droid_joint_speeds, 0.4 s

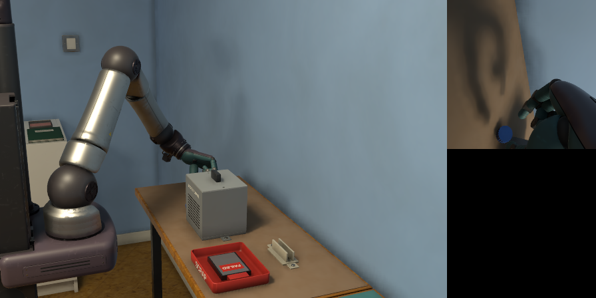R joints -46 41 4 94 -65 70 73, 487 225 886, 0 -71 -71, 100 -1 1, 21, tips 15 22 124, 15 72 125, 6 43 74, -10 40 66, -22 39 60. Torso joints 611. Camera -39 -1246 1493, 35 89 -29, 93 -36 1

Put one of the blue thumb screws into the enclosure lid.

[0.03, 0.03, -0.04, 0.12, -0.07, -0.12, 0.12, 0.78, 0.000, 0.000, 0.000, 0.000, 0.000, 0.000, 0.000, 0.000, 0.000, 0.000, 0.000, 0.000, 0.000, 0.000, 0.000, 0.000]
